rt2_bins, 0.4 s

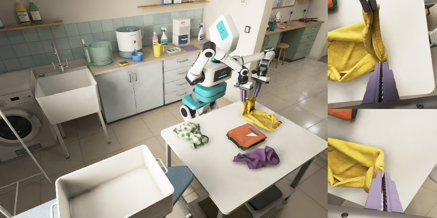R 369 9 142, 11 21 -97, -99 -7 -12, 5. L 380 145 142, 7 -17 -98, -99 14 -9, 3. Base. Camera 1045 -1205 952, -68 46 -57, 58 82 -3

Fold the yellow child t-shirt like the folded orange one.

0 165 130 135 128 123 130 242 162 130 135 127 124 129 253 128 128 128
